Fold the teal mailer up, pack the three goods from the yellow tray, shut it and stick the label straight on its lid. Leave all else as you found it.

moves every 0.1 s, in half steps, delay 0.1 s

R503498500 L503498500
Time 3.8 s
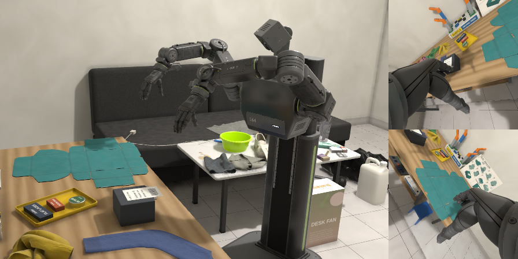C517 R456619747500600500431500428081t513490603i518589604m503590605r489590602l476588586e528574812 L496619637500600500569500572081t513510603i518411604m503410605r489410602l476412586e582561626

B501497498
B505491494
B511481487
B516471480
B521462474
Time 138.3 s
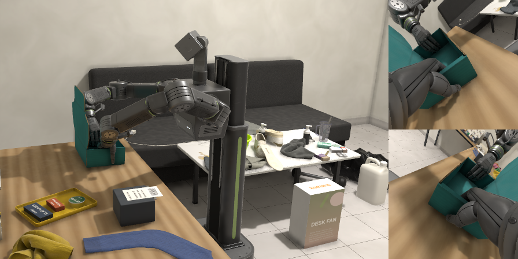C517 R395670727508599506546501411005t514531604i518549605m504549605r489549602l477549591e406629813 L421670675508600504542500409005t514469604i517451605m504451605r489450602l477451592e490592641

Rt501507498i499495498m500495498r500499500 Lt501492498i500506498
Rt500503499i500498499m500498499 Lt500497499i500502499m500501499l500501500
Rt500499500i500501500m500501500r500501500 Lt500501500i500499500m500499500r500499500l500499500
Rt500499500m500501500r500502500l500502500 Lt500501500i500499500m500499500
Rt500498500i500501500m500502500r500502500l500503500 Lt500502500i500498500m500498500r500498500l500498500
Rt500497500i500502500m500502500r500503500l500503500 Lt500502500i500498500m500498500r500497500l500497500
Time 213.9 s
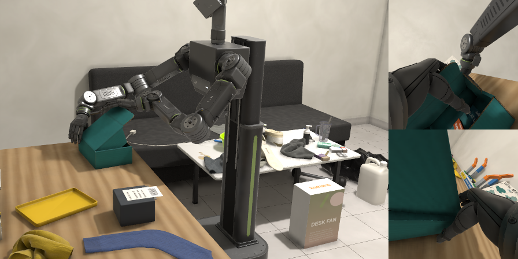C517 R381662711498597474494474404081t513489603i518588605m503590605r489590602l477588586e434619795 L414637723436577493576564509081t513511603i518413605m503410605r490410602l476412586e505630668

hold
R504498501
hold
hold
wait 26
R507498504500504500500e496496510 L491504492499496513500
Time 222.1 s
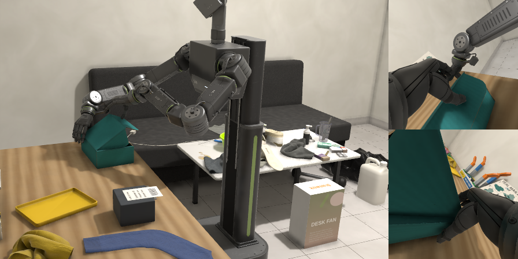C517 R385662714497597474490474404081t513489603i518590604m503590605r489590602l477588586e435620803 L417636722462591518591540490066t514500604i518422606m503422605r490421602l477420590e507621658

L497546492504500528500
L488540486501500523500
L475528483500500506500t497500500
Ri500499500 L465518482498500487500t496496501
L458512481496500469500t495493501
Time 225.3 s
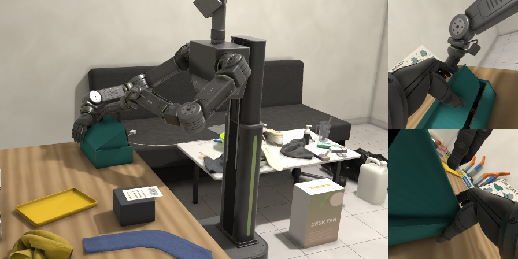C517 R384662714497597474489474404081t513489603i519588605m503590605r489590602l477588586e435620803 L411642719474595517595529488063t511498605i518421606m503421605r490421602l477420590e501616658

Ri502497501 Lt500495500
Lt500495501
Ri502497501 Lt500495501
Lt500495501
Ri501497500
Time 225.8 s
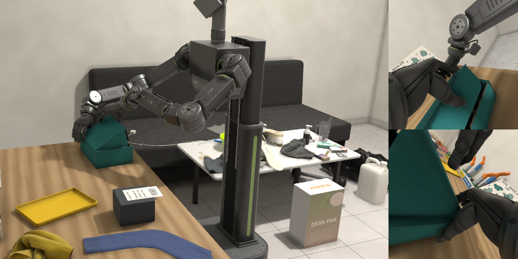C517 R384662714497597474489474404081t513489603i519588604m503590605r489590602l477588586e435620803 L411642719474595517595529488065t512499605i518421606m503421605r490421602l477420590e501616658

hold
Lt499495500
Ri502497501
Ri502496502
Ri501495502 Lt499495500
Ri501493502
Ri501492502
hold
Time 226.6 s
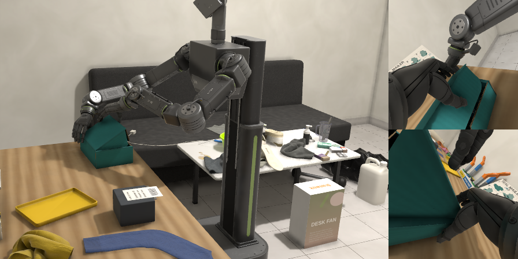C517 R385662713497597474489474404081t513489603i517585605m503590605r489590602l477588586e435620803 L411642718474595517595529488066t513500604i518421606m503421605r490421602l477420590e501616658

Ri502493502
Ri502493502 Lt498496500
Ri502492502 Lt498496501
hold
hold
hold
Lt498495500
hold
hold
hold
hold
Lt497495500
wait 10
Lt496495501
hold
Rt500501500
hold
L500500500
Rt500499500
hold
Lt497495500
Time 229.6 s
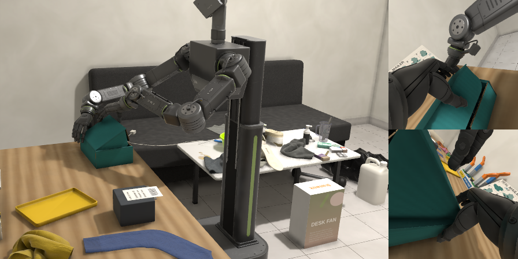C517 R385662713497597474489474404081t513489603i517584606m503590605r489590602l477588586e435620803 L411642719474595517595529488066t513500605i518421606m503421605r490421602l477420590e501616658

L500502500
L496508499500500497500
Rt500502501 L491516498498498493500t497495500
Ri503493502 L493524499500498494500
L494530500500498500500
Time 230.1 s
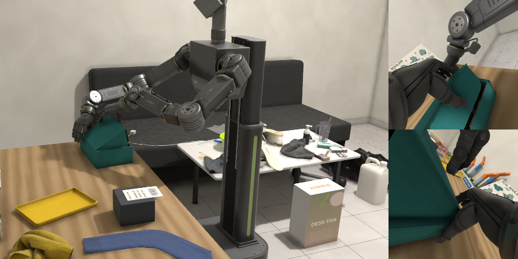C517 R385662713497597474489474404081t513489603i517584606m503590605r489590602l477588586e435620803 L410644718476596517596526489066t513500604i518421606m503421605r490421602l477420590e500616659

L501534501502498510500
Ri502492502 L504534501502500515500t497494500
R506504503 L506524500501500514500
Ri502493501
Lt497493500
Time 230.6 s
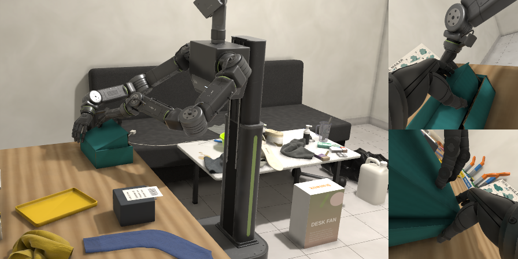C517 R385662713497596474489474404081t512490603i518585606m503590605r489590602l477588586e435620803 L411649719470594517594532490067t513501604i518421605m503421605r490421602l477420590e503621660

Ri502494501 L500502500
hold
Lt497494501i500501500
Ri502494502
Rt501500500i501493502
hold
Li500502499
hold
Li500502500
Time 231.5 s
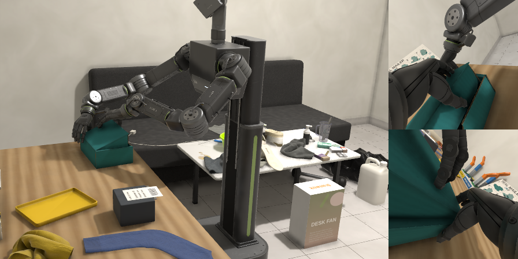C517 R385662713497596474489474404081t513490603i517584606m503590605r489590602l477588586e435620803 L411650719469594517594533490066t512500604i518421605m503421605r490421602l477420590e504621660

Lt498493500
hold
hold
Lt498494501i500502501
Rt500501500
hold
hold
Rt500499500i502493501
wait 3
Ri502493502 L504498504498500487500
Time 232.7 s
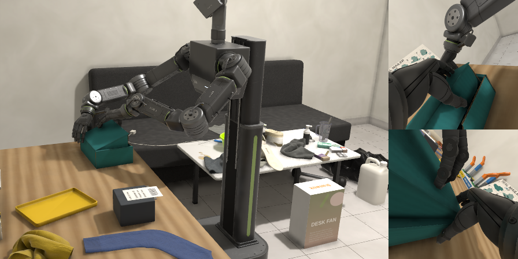C517 R385662713497597474489474404081t513489603i517583605m503590605r489590602l477588586e435620803 L411649719469594517594533490066t512500605i518421605m503421605r490421602l477420590e504622660

L510496509497502473500
L518498516495502466500
Rt500502501 L527502521495502463500t499496500r500502500l500501501
L531510523495502466500t500492501i500506501m501504501r500505500l500504502e471476509
L532520521496502472500m501505501e478484507
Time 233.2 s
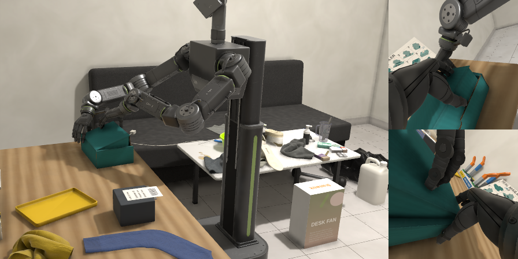C517 R385662714498597474489474404081t513489603i519579607m503590605r489590602l477588586e435620803 L414650721487598515598514489065t512497605i517421605m503418605r490423602l477422591e499617661

Ri500498500 L528528517497502476500t500493500i500506500m500506500r500503500e483494509
Ri500499500 L523532513498502482500t500494500i500504500r500496500l500496499e491502510
Ri500501500 L516524509498500487500t500508499i501496500m500502500
Ri500502500
Ri499502499
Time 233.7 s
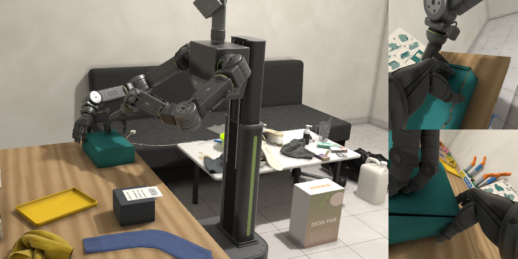C517 R385663714497597474490474404081t513490603i519579607m503590605r489590602l477588586e435620803 L418654724499599514599503489062t512496605i518422606m503420605r490421602l477422591e497617662

Ri499502499 Lm501502501
Ri499504499
Ri500508499 Lm501503501
Ri500508498
Lm501504501
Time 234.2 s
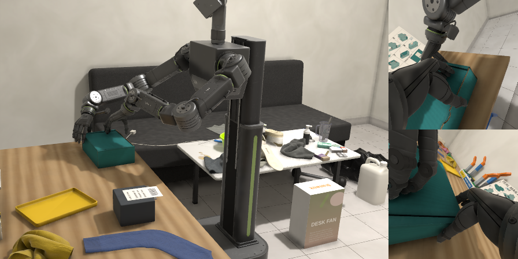C517 R385663714497597474490474404081t513490603i518587605m503590605r489590602l477588586e435620803 L418654724499599514599503489066t512500605i518421606m503420605r490421602l477421590e497617662

Rt500499500i500496501m500497500r500497500l500498501 L503500500t500505500i500496500m501500501r500496500l499495498
Ri500489501m500491500r500491500l500494503 L504482498t500510499i500492499m501493501r500491500l499492496
R499496504i500486501m500488500r500488500l500492504 L508462491501500501500i500492499m502492501
R484488521i500489500m500488500r500488500 L521450468502500510500m501492500r500495500
R467476540i500497500m500489500r500490500l500494503 L538454443505498521500m500497500
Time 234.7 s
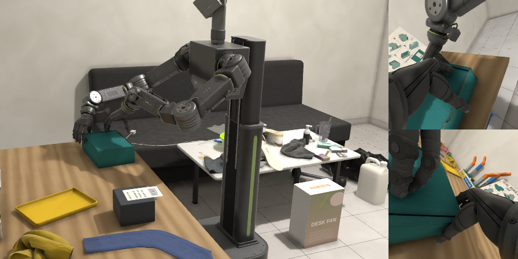C517 R385662714498597474490474404076t512489603i518575606m503580605r490580602l477581589e435620803 L419652723499599514599503489081t512509604i518413605m504413606r490413602l477416588e497616662

R458464559i500497500m500495500r500495500l500492502 L559466413507498531500m499500499
R460454569t500501501i500501500m500501500r500496500 L572478393509496538500
R470440578t500513503i500494499m500499499r500498500 L580484381508496542500e661494411
R486430581503498500500t500502501i500499500m500498500 L584488377509496543500
R506430565511492502500t500504500i500499500m500497500 L586488375508496545500l500498499
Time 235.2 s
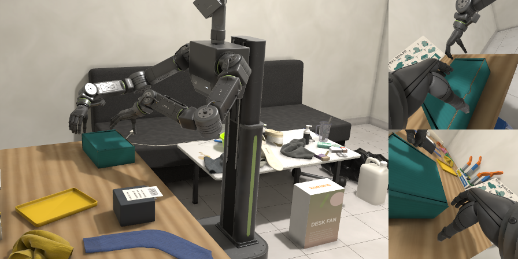C517 R377655726497597474490474404063t512495605i518570605m503573605r490571602l477572592e433617809 L430646705477596518596525492081t512509604i518412605m504412605r490411602l477415587e517616648

R525438538520484502500t500506499 L586488375508496545500
R540450506530476503500t500511500 L587490374508496545500
R547458483537472501500t500510500 L586490372506496544500
R552462472541470502500t501516500i500491499m500495499e471446455 L584494377506494538500
R555464466541468502500t500501500i500500499m501500500e469436448 L580496381504488531500
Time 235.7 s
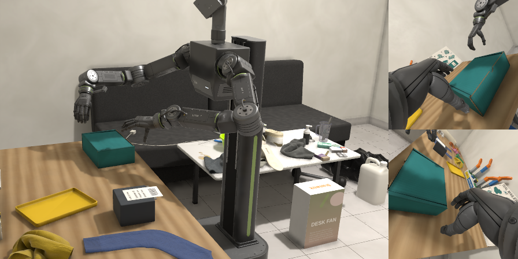C517 R383644731498599490503490401052t513506605i518570605m503570605r490571602l477572592e430610814 L445643680448583522585553498081t512510604i518412605m504412605r490411602l477413586e551610639

R555464469543468504500t500499500i500502500m500501500e467424444 L576500386501476517500
R554468470541468502500e473422443 L572502390499464501500
R539476481530478503500 L567502390497456492500
L562502392496450486500
L560502392496448486500
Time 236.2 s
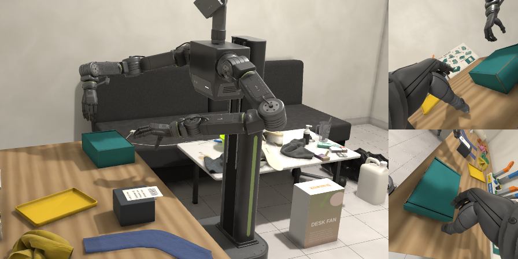C517 R392638726496599515522516404050t513508605i518570605m503570605r490571602l477572592e425597804 L458643658440579512580559514081t512510604i518412605m504412605r490411602l477413586e574606643

R504496501501498499500 L560502395498446485500
L561502394498446485500
R501498501 L560502392496446483500
R501498501500500500500 L561502391496446483500e523474505
L560502392496446483500
